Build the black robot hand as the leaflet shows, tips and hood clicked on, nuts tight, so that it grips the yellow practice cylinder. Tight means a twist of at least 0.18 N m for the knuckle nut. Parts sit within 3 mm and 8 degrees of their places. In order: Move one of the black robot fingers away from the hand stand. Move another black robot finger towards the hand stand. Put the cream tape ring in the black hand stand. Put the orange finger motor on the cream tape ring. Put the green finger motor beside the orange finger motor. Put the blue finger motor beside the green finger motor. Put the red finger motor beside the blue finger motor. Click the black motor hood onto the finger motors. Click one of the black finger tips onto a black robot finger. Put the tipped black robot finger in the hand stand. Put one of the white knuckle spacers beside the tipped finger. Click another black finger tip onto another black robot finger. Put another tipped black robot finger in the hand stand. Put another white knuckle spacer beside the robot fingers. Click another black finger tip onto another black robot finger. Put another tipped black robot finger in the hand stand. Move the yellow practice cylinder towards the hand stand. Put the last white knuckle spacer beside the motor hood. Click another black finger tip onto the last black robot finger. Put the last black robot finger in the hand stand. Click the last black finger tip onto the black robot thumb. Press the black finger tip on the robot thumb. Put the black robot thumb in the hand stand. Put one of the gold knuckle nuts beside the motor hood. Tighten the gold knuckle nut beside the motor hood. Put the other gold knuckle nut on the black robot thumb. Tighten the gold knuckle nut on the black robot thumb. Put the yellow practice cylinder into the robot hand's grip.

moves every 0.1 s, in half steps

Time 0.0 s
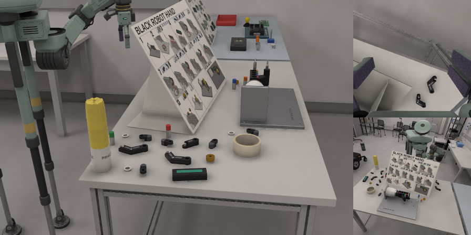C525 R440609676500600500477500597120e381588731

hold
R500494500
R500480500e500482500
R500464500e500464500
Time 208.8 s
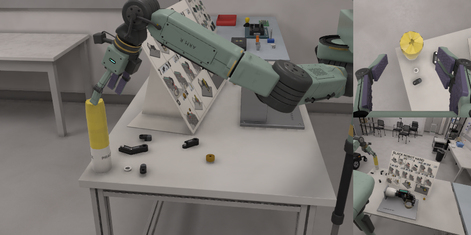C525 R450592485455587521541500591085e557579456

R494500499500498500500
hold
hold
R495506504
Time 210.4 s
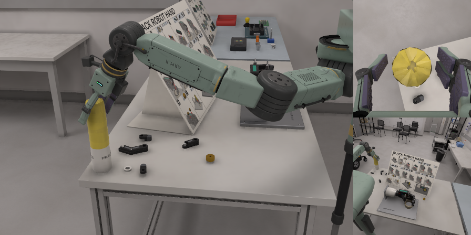C525 R440607490454586520540500592085e552586460

R500500500500500500460
R500500500500500500460
R500500500500500500460
R500500500500500500460
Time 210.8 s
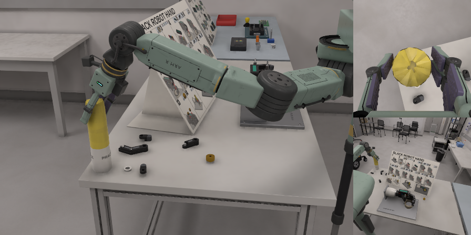C525 R440607490454586520540500591061e552586460

R500500500500500500460
R500500500500500500460
R500500500500500500490
R500500500500500500490
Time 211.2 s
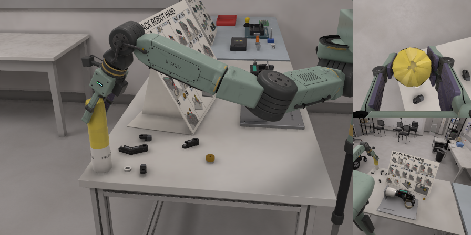C525 R440607490454586520540500591051e552586460

R500500500500500500490
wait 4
R500492500
R503482499
R510468503499504502500
R521460508499508502500
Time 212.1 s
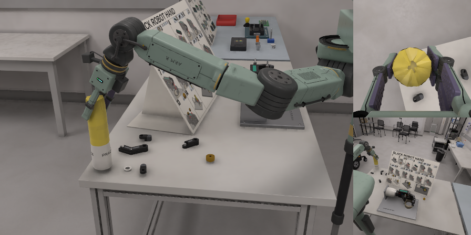C525 R441604490454586521541500591051e552584460

R543460513500516500500
R565468519501524498500
R590480529501534498500e541514461
R606494536499542497500e545530459
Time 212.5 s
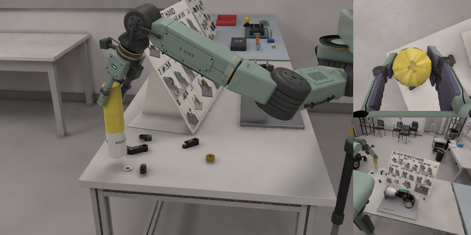C525 R455597495458586528556501583051e559584454

R615500537499546497500
R620502540501546498500
R621502538501546498500
R619502539501546498500
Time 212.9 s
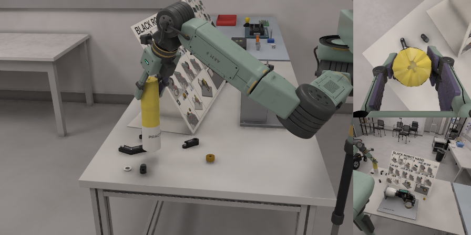C525 R480597503469586539580502560051e569591446

R619502539499548497500
R619502539499548497500
R623500539501548498500
R623500539501548498500e535512483
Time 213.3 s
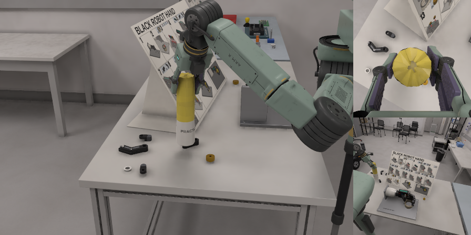C525 R506598511483587547595502530051e577597441

R621502538499548497500e541498482
R616502535500546496500e528502488
R602500531502540497500e524504491
R586500527501534498500e529486489
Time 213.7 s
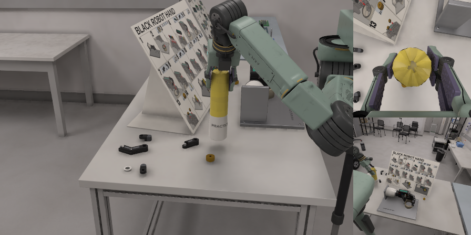C525 R528598518498587549600501501051e584597438

R562500520501526498500e520486493
R540500511501516498500e508496498
R519502507501508498500
hold
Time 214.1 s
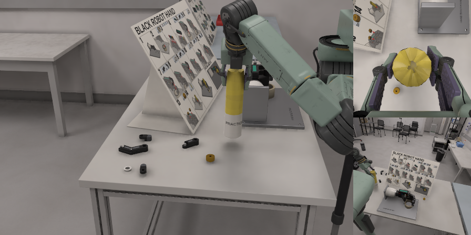C525 R540598522507587549599501485051e588595437

hold
hold
R500510500
R500522500
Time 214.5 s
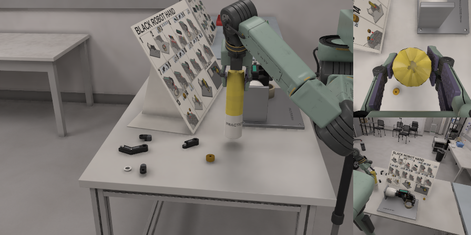C525 R540599522507587549599501485051e588596437

R500534500
R500540500
R500530500501500498500
R500516500
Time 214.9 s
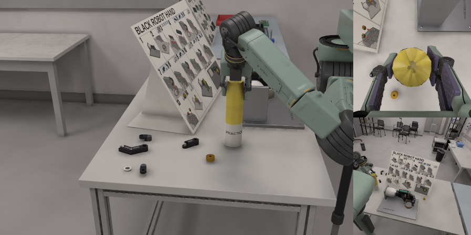C525 R540607522508586550599500485051e589602437

hold
hold
hold
R500500500500500500521
hold
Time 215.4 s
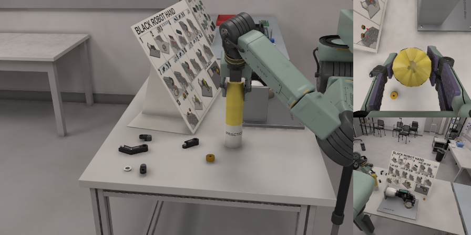C525 R540607522508586550599500485052e589602437

hold
hold
hold
hold
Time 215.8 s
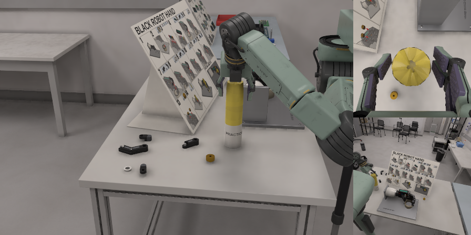C525 R540607522508586550599500485072e589602437

hold
hold
R499492495
R497482489
R498468480
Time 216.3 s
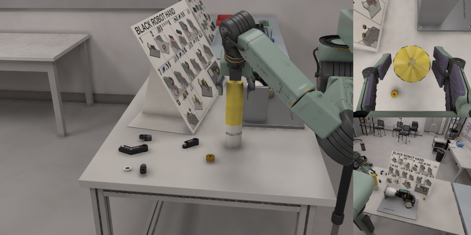C525 R540606521508586550599500485072e589601437

R497454473e506466497
R494442466e522438494
R492436461e524424498
R483446458497494498500e528424500
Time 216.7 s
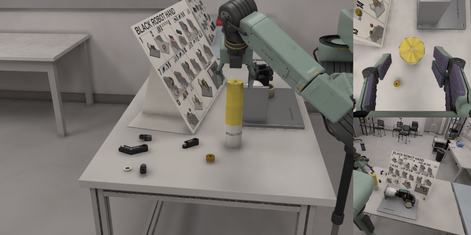C525 R538593514508586550599500485072e593590436

R469464457494488494466e519434504
R449492452489480491500e513432510
R433518448484470488500e505432515
R418540446480462486500e488448516
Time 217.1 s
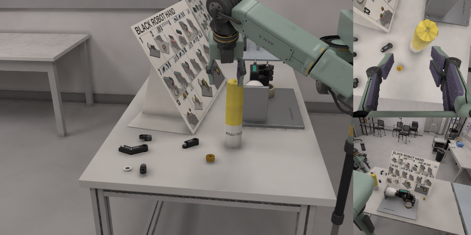C525 R530590505507589545600494496064e596575438

R407556444477456484500
R403564444476452486500
R401564447476452489500
R399562458475452490500e434494526
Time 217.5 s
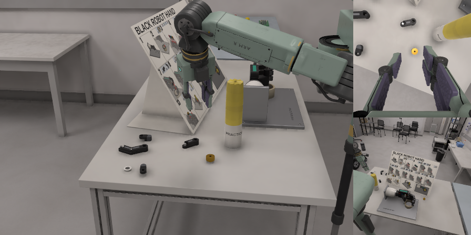C525 R508603492505595531593484534038e587569442

R395562469477450491500
R390564483476450493500
R391560493477452496500
R389560500478450499500
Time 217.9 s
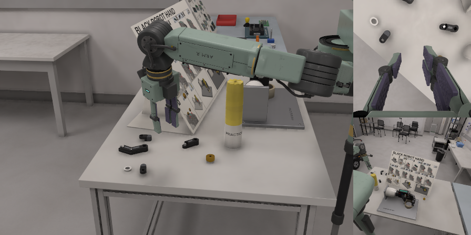C525 R488614487504598519576485563038e569569451

R392560502477452500500
R401556503480456502500
R416546502483462502500
R442534501487474502500
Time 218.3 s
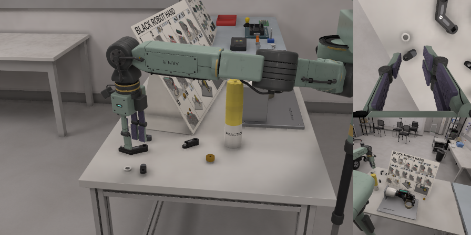C525 R464627486502600504547496588038e551572465

R463522504491484504500
R483512502495492504500
R494504503
hold
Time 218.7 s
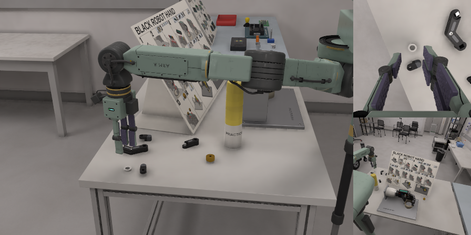C525 R459630487500600500540500591038e548573469

hold
hold
R500510500
R497522501
R496540502
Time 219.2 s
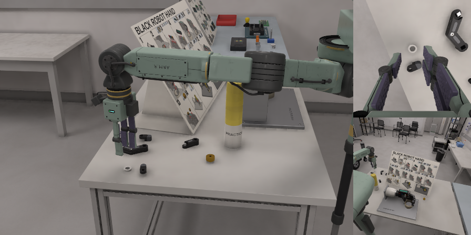C525 R459632487500600500541500591038e548574468

R498552503
R499554502
R497550501
R500538500
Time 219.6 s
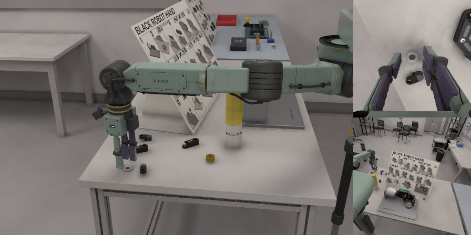C525 R459643487500600500541500591038e547579467

R500524500
R500510500
hold
R500500500500500500462
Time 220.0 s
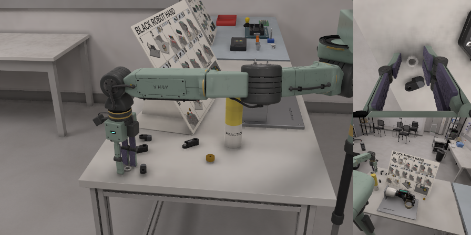C525 R459647487500600500541500591038e547581467

R500500500
hold
hold
hold
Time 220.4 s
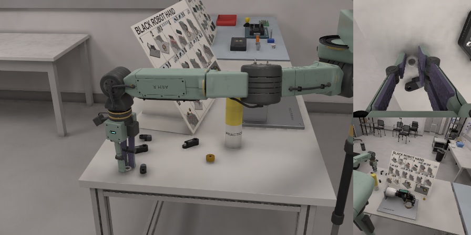C525 R459647487500600500541500591021e546581467

hold
hold
hold
R500490500
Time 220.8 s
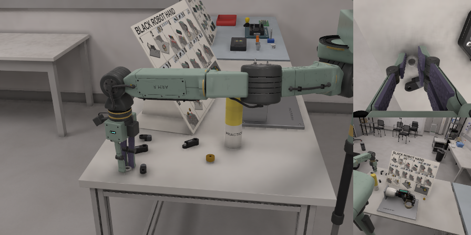C525 R459647487500600500541500591020e546581467

R502478501
R507462504
R514450512500502500500
R530444529500508500500
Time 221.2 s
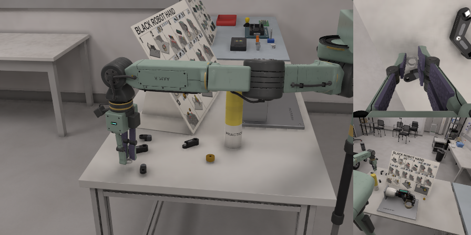C525 R460640488500600500541500591020e548577467

R547446546500512500500
R566452561501514498500
R581456577501518498500
R588462583501520498500e533474480
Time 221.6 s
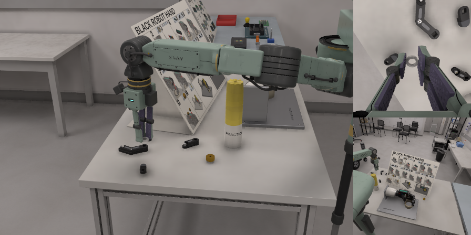C525 R473628501499600500551501586020e555568462

R591462587502522497500e523494481
R591462587502522497500e519492488
R591462587501520498500e515480497
R589464586501520498500e502496501
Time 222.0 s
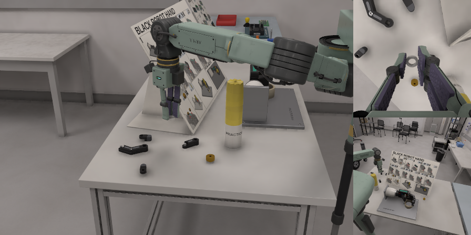C525 R493620520499600500564501577020e560564460

R592462588501522498500e491508504
R591462587501522498500e490494513
R591460587502520497500
R591462587502520497500
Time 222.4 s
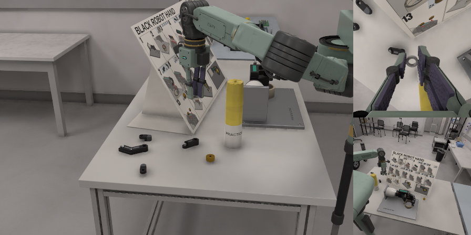C525 R512611539499600500575501566020e559562462

R590462589501522498500e470488536
R590462589501522498500e458498545
R592462588501522498500e460488553
R591462587499520497500e467472562
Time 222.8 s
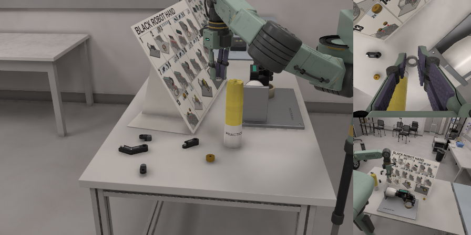C525 R529604555499600500583501555020e553559471

R588464588501520498500e454488575
R585470593501522498500e450492587
R579482594501522498500e448496602
R573494602501520498500e448502613
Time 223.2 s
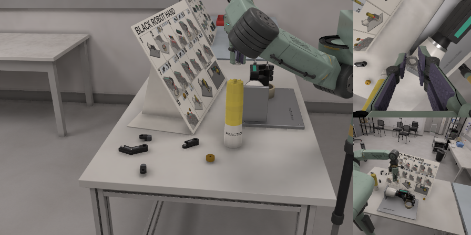C525 R550597577499600499592501539020e543555490

R564506609501520498500e458502621
R560514613501520498500e460516634
R558520612503520499500e472516629
R550520601503518499500e491504612
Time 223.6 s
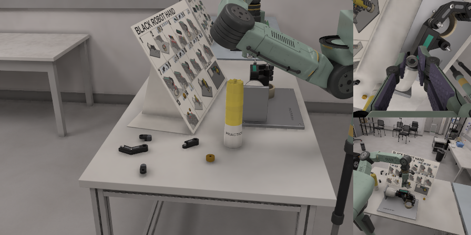C525 R563599601500600499597500525020e534557518

R544516588503516499500e501500595
R530512564503512499500
R517508538502506501500
R508504518
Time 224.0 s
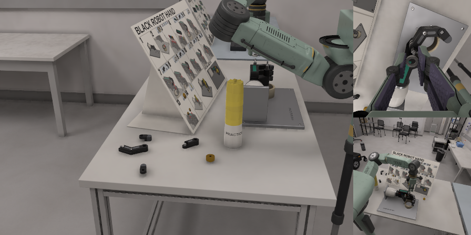C525 R571602615500600499599500516020e535557534

hold
hold
hold
hold
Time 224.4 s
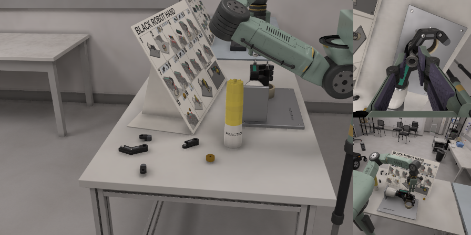C525 R571602616500600500599500517020e535557534

R500504500
R500508500
R500518500
R501528498
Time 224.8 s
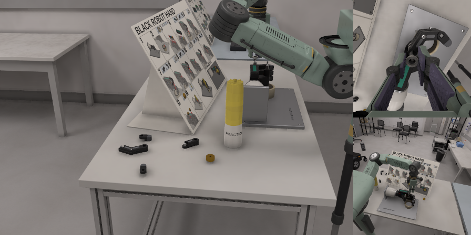C525 R571604616500600500599500517020e535557534

R501532498
R500530500
R500530500
R500528500
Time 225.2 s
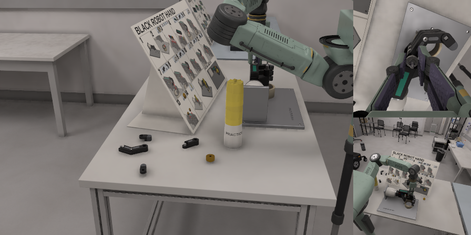C525 R571612616500600500599500516020e534560534

R500520500
R500512500
hold
hold
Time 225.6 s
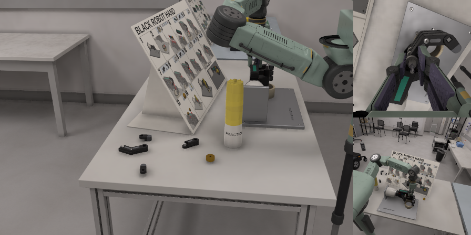C525 R571614616500600500599500517020e533561534

hold
R500500500500500500514
R500500500500500500507
hold
hold
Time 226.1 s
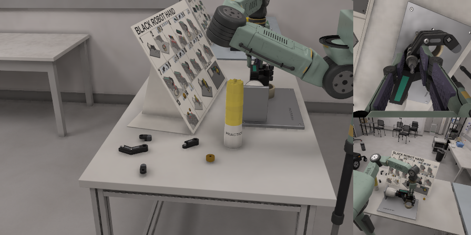C525 R571614616500600500599500517027e533561534

R502500501
R502500504
hold
hold
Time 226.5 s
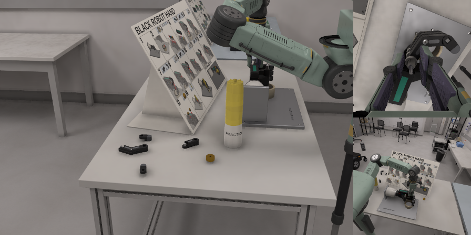C525 R571614616500600500599500517027e533561535

hold
R500490500
R500478500
R500458500
